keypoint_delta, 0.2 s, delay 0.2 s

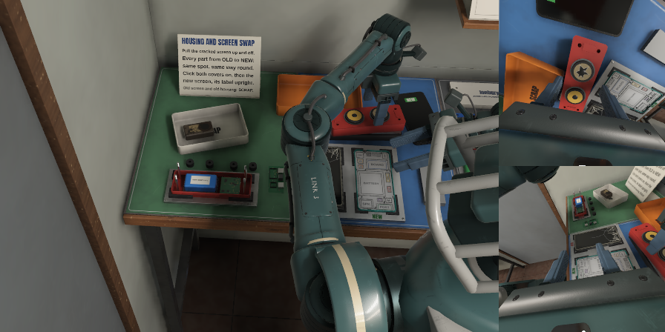R 290 862 733, -86 51 5, 6 1 100, 52. L 278 929 927, 0 100 -1, 15 0 -99, 70. Base. Camera 1010, 0 77 63, 100 0 0

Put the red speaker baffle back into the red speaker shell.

R500500500 L512500505497502501505500502
